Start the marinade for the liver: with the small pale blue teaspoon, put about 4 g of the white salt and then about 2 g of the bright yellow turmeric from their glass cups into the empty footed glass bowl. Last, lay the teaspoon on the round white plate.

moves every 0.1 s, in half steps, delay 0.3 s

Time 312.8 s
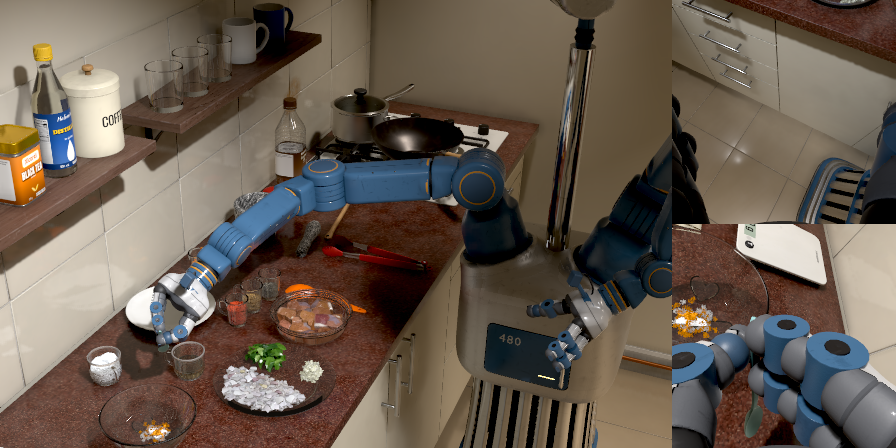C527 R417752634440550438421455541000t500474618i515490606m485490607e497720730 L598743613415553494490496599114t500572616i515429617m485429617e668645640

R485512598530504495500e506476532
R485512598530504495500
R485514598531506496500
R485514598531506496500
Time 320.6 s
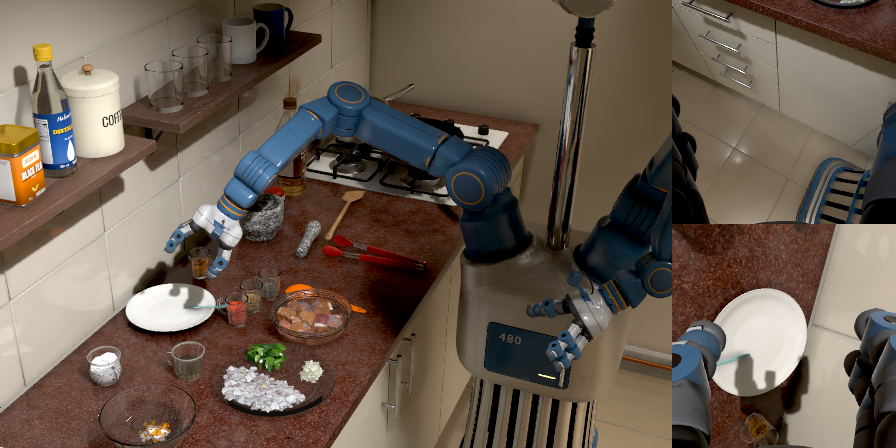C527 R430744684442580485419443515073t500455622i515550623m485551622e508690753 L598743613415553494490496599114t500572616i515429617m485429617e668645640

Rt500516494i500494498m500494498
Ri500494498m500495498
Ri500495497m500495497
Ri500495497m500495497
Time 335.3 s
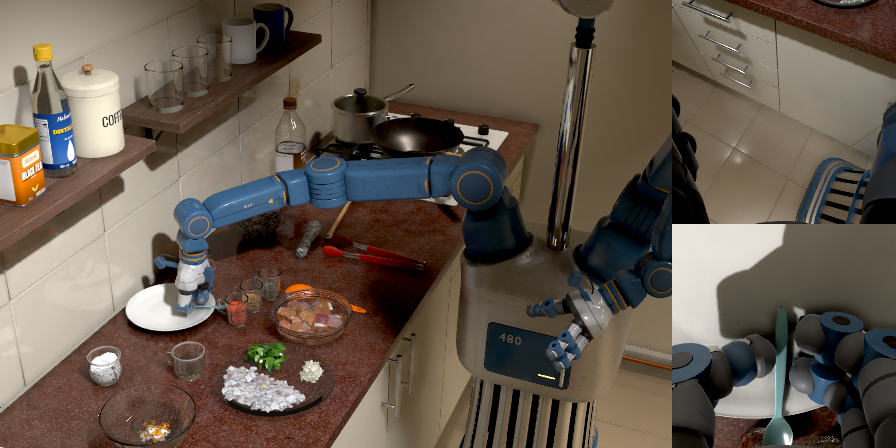C527 R422790710493600503529500596006t500485608i515514610m486513610e498726734 L598743613415553494490496599114t500572616i515429617m485429617e668645640

Rt500501498i500499498m499499498
Rt500501497m499498497
Rt500503498i500498500m500497499
hold
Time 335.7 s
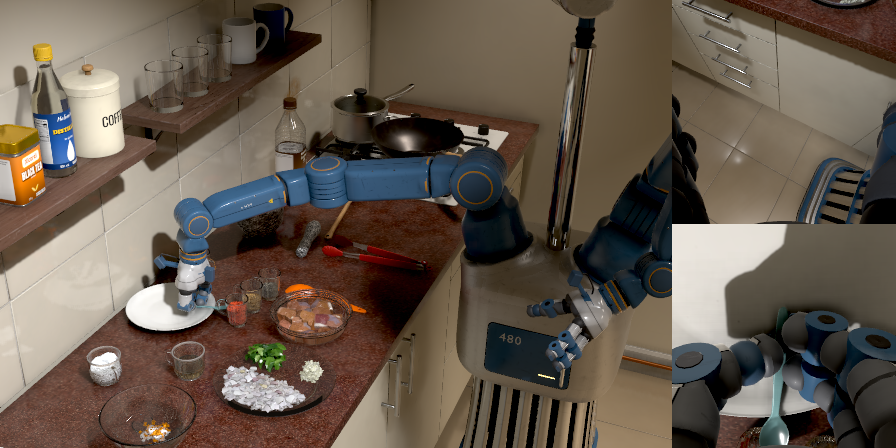C527 R422790710493600502529500596000t500488608i515508611m485510612e498726734 L598743613415553494490496599114t500572616i515429617m485429617e668645640

hold
hold
hold
hold
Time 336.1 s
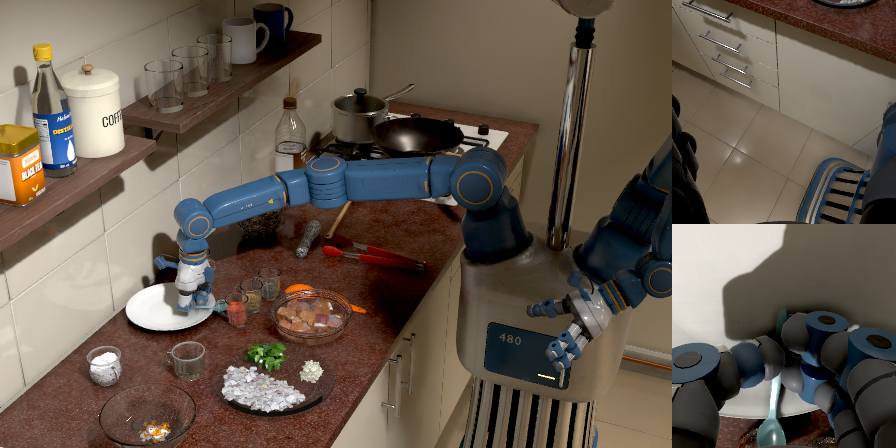C527 R422790710493600502529500596000t500489607i515508611m485509610e498726734 L598743613415553494490496599114t500572616i515429617m485429617e668645640

hold
hold
hold
R498498501
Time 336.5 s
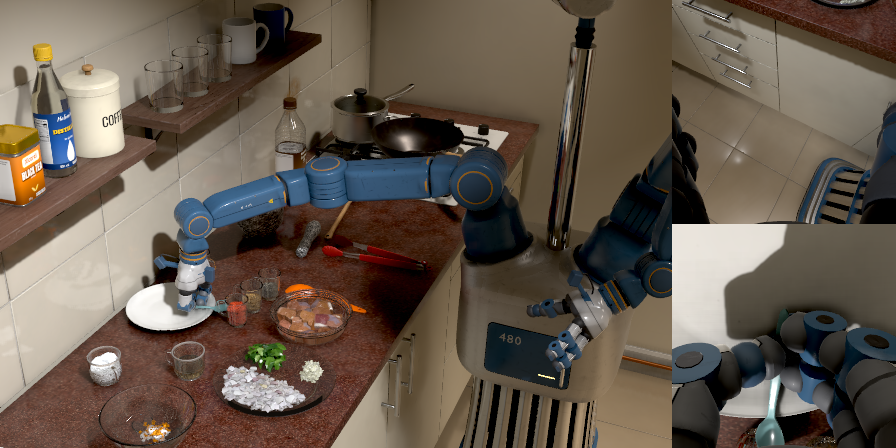C527 R422790710493600502529500596000t500489607i515508612m485509611e498726735 L598743613415553494490496599114t500572616i515429617m485429617e668645640

R496492501501500502500
R493488501i500498499
R491486502501500504500i500499499m500499500
R488488505501500507500
R485492508502500509500
R486494505502500506500
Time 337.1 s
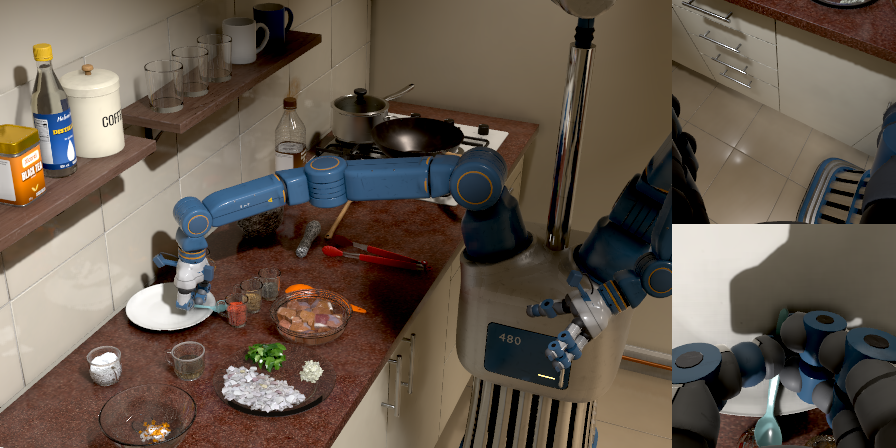C527 R421789710492600503529500596000t500489607i515508611m485508611e498725734 L598743613415553494490496599114t500572616i515429617m485429617e668645640

R488496505501500504500
R494496502501500504500
R498498501501500502500
hold
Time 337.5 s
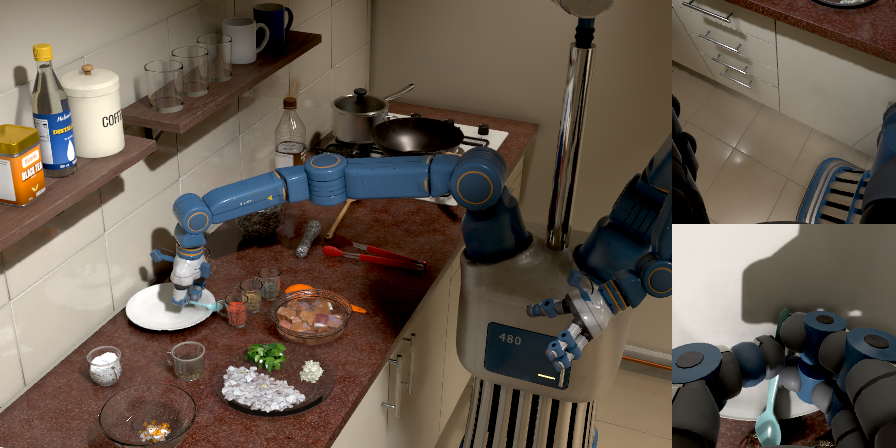C527 R418787711487599504529500596000t500489607i515508611m485508611e498724734 L598743613415553494490496599114t500572616i515429617m485429617e668645640

hold
hold
hold
R491500505501500504500
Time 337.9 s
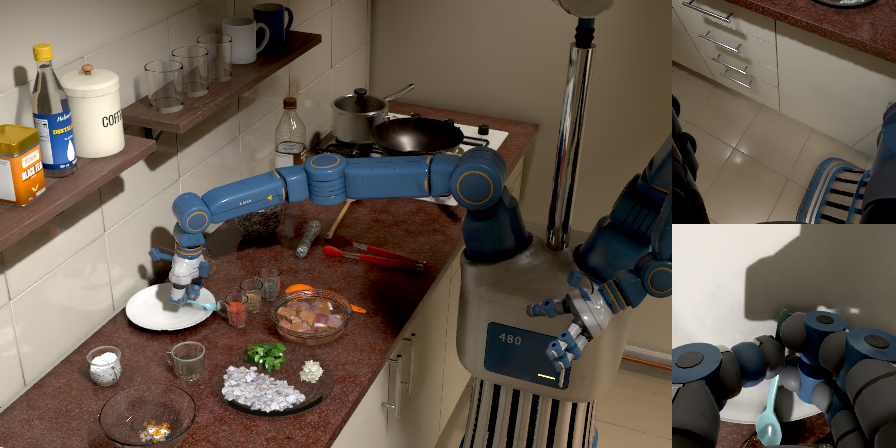C527 R418786711486599505529500596000t500489607i515508611m485508611e498724734 L598743613415553494490496599114t500572616i515429617m485429617e668645640

R480500507502500509500
R475500508504500510500
R475500508504500510500
R474500507504500510500
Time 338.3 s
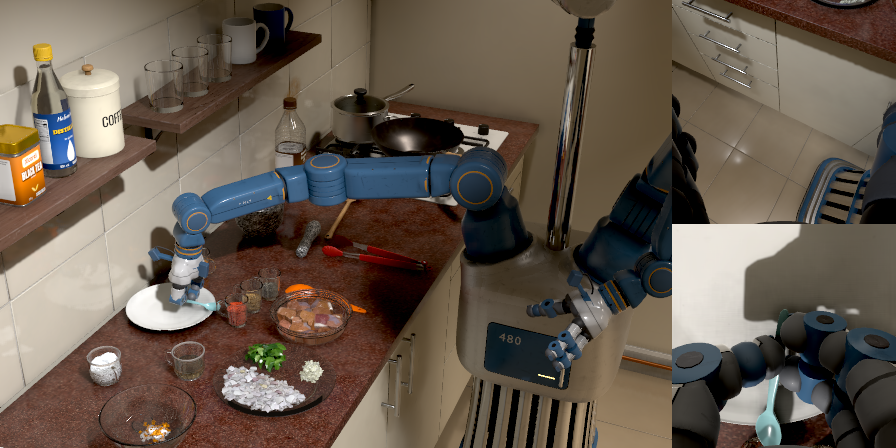C527 R417786711485599505529500596000t500489607i515508611m485508611e498724734 L598743613415553494490496599114t500572616i515429617m485429617e668645640

R475502508504500510500
R480506507504500510500
R483508505502500509500
R487508503501500507500
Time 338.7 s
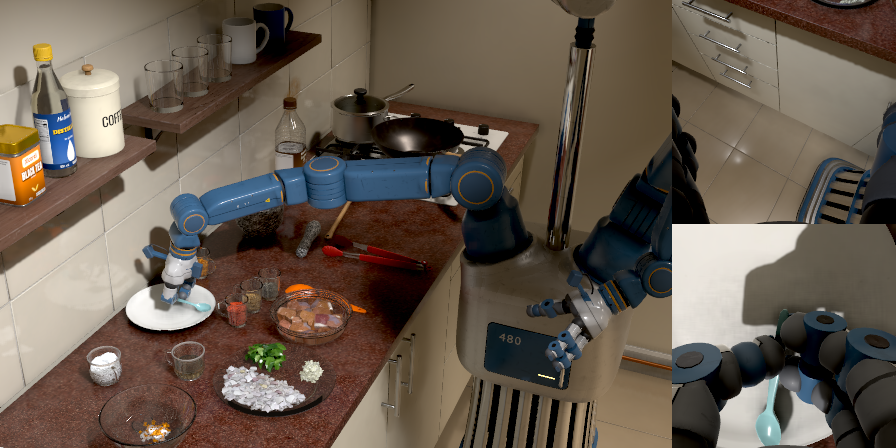C527 R411787713478597507529500596000t500489607i515508611m485508611e497725730 L598743613415553494490496599114t500572616i515429617m485429617e668645640

R491510502
R495506504500500503500
hold
R498498501501500502500
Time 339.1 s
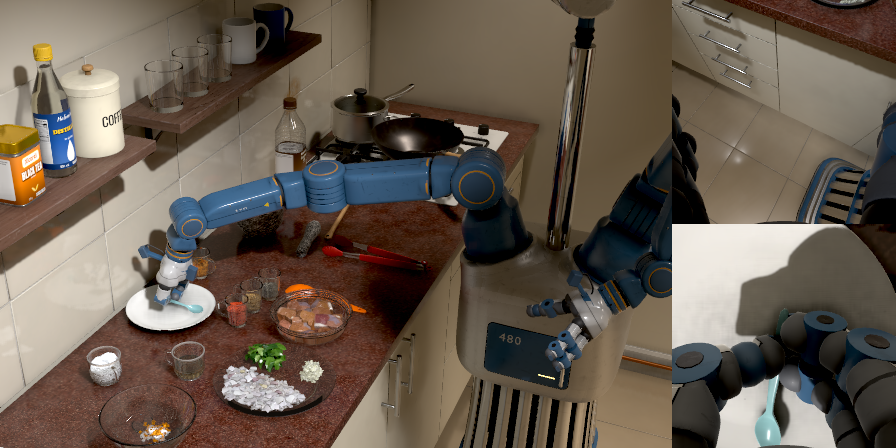C527 R407788714472596509529500596000t500489607i515508611m485508611e497726728 L598743613415553494490496599114t500572616i515429617m485429617e668645640

hold
Rt500501499
Rt500501500i500499500
Rt500499500i500501500m500501499
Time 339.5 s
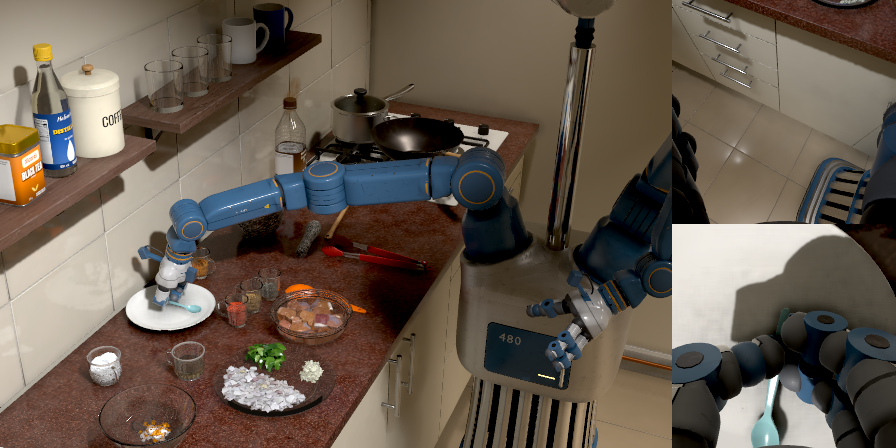C527 R407789714470595509529500596000t500489607i515508611m485508611e497726728 L598743613415553494490496599114t500572616i515429617m485429617e668645640

Rt500498500i500502500m500503499
Rt500497500i500504499m500505500
Rt500495500i500508499m500507499
Rt500490500i500512499m500512500
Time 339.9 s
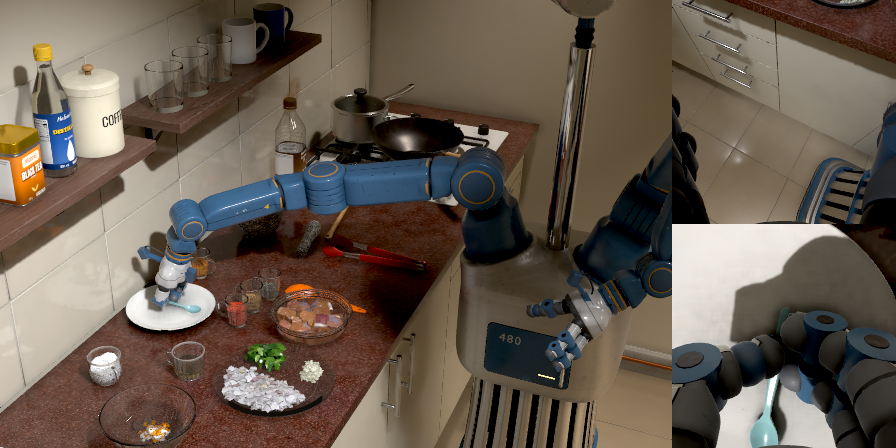C527 R407789714470595509529500596000t500489608i515508611m485508611e497726728 L598743613415553494490496599114t500572616i515429617m485429617e668645640

Rt500486500i500515499m500514500
Rt500482500i500520500m500518500
Rt500481502i500516501m500520502
Rt500480506i500521506m500521506
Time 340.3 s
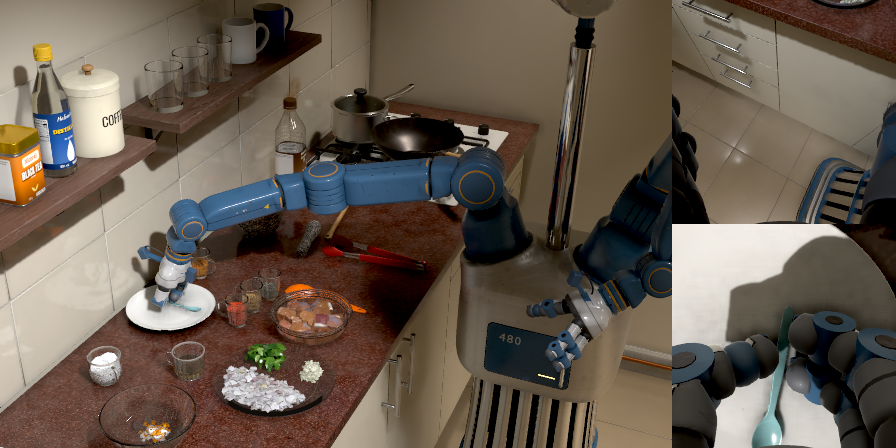C527 R407789714470595509529500596007t500484608i515513610m485514610e497726728 L598743613415553494490496599114t500572616i515429617m485429617e668645640

Ri500515505m500516505
Ri500511504
R501504502i500506501m499509502
Rm499508502
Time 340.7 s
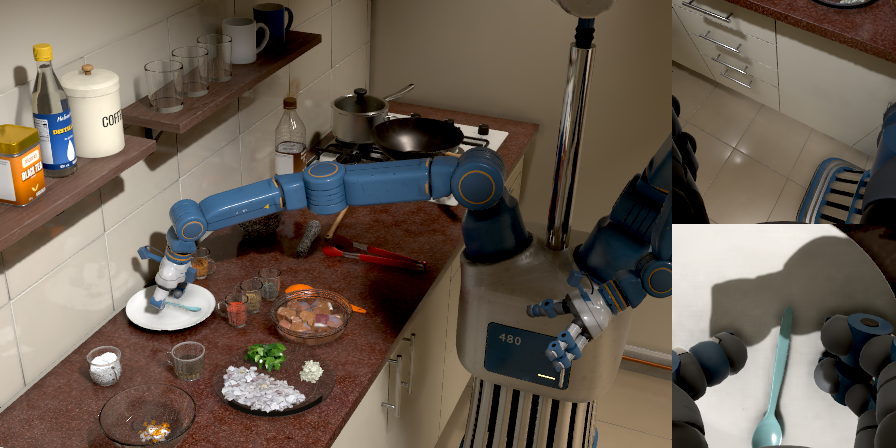C527 R407789714470595509529500596045t500465610i515532611m485533612e497726728 L598743613415553494490496599114t500572616i515429617m485429617e668645640

Rm498509502
Rm498509502
Rm498509502
hold
Rm497508501
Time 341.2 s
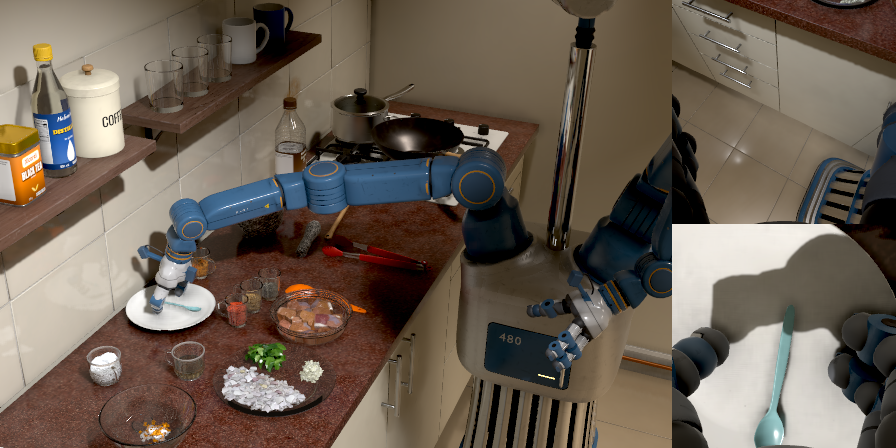C527 R407788714470595510529500596064t500456614i515543615m486541614e497726728 L598743613415553494490495599114t500572616i515429617m485429617e668645640

R500506503
R500496503
R504482502500498503500
R507464499501498507500m499501500
R513450497501496510500m501496500
R525436489502494511500m501495499e517462571
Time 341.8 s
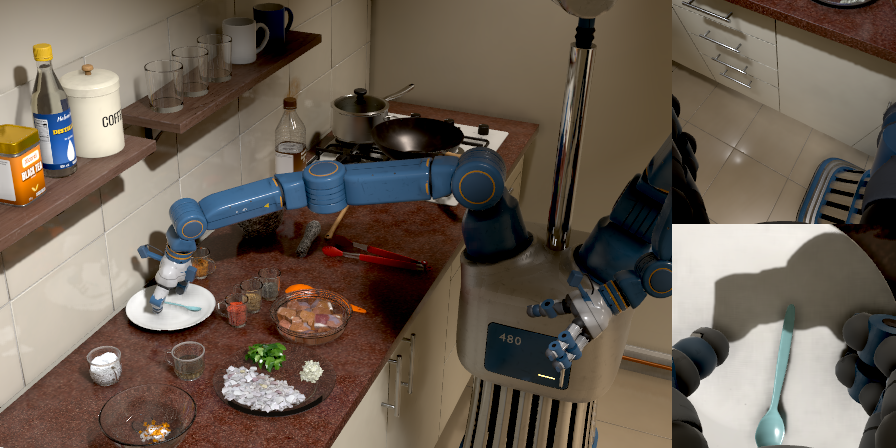C527 R407788714471595510529499596067t500456614i515543615m484547616e497726728 L598743613415553494490495599114t500572616i515429617m485429617e668645640

R539424481502494514500m501495499e519458576
R548416476503494519500
R554414474503492519500
R557412474505490517500
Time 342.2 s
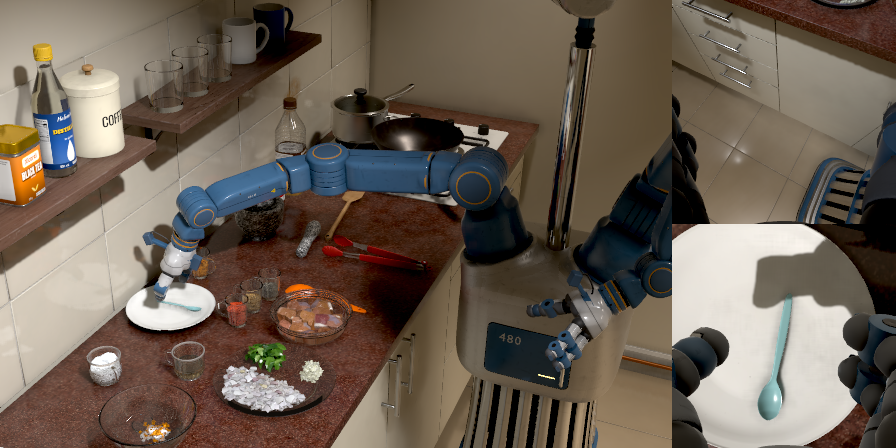C527 R410777713464593510526500596067t500456614i515543615m484546616e499719741 L598743613415553494490496599114t500572616i515429617m485429617e668645640

R554414474505492517500
R550422475505492517500e522446526
R542432479503494516500e520460520
R531450484502496511500
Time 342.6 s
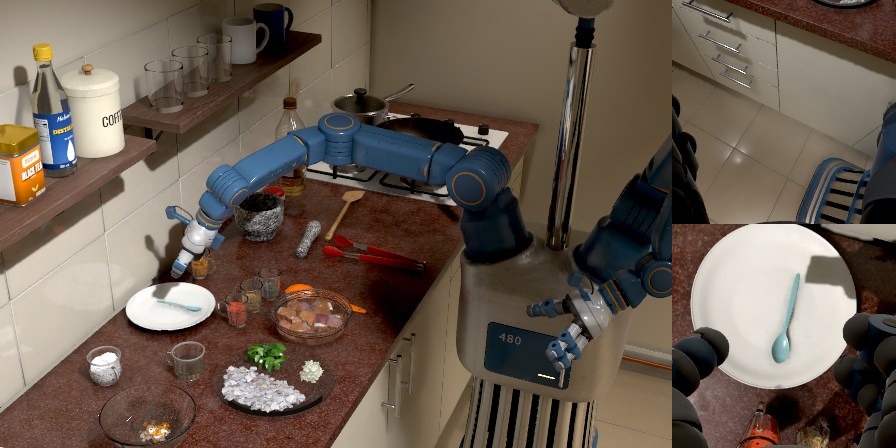C527 R423756707449585510520500598065t500456614i515543615m484543615e506703757 L598743613415553494490496599114t500572616i515429617m485429617e668645640

R519466491502496506500
R509484495
R502496499500500500500
hold
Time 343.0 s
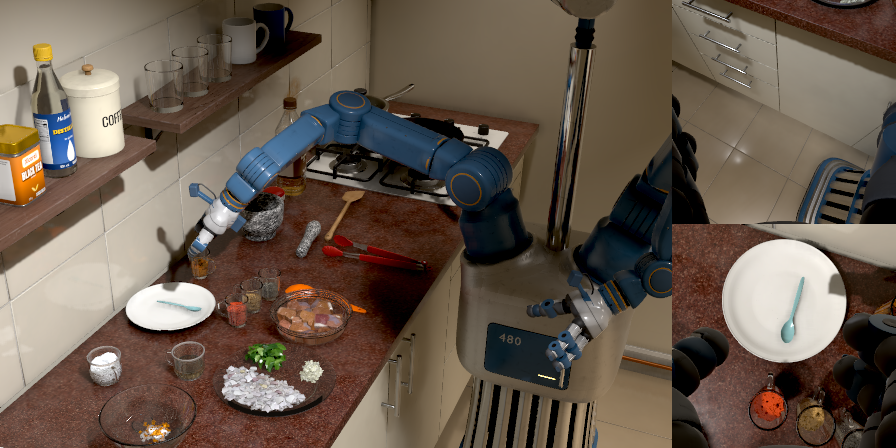C527 R431743703440579510516500599065t500456614i515543615m484543615e510695760 L598743613415553494490496599114t500572616i515429617m485429617e668645641

hold
R500498500
hold
hold
hold
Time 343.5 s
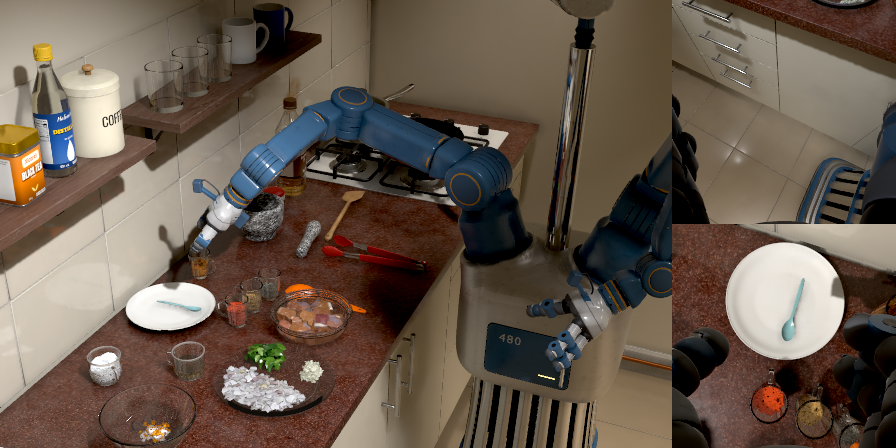C527 R432742703439579510516500599065t500456614i515543615m484543615e510695760 L598743613415553494490496599114t500572616i515429617m485429617e668645641

hold
hold
hold
hold
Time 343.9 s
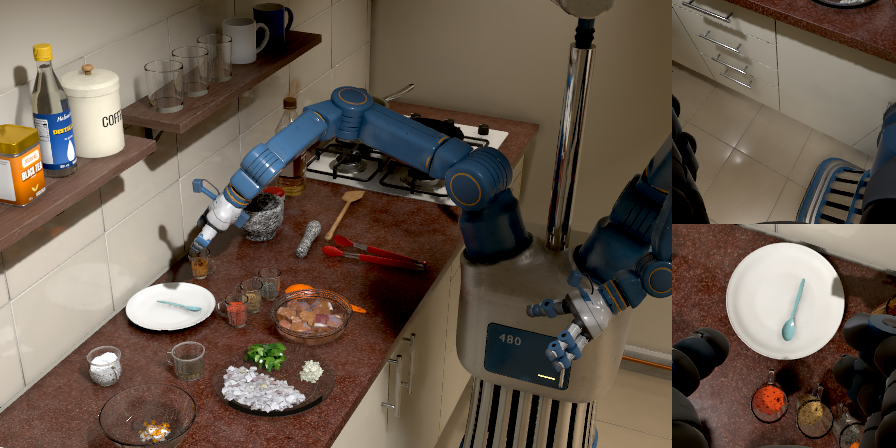C527 R432742703439579510516500599065t500456614i515543615m484543615e510695760 L598743613415553494490496599114t500572616i515429617m485429617e668645641

hold
hold
hold
hold
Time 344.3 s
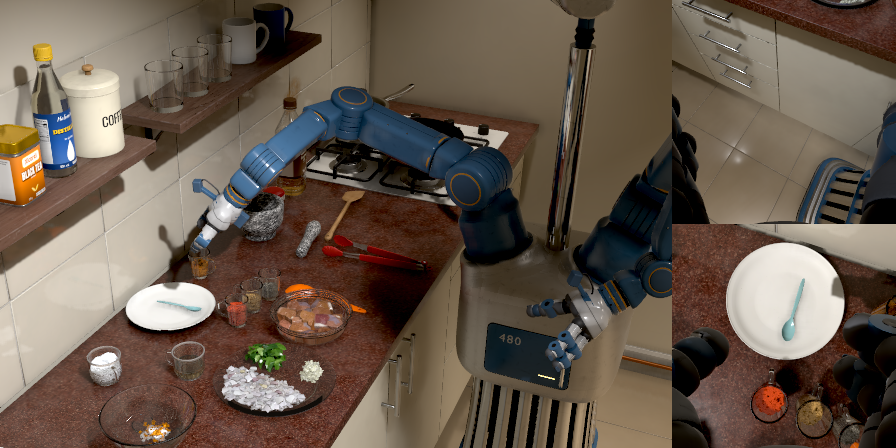C527 R432742703439579510516500599065t500456614i515543615m484543615e510695760 L598743613415553494490496599114t500572616i515429617m485429617e668645641

done
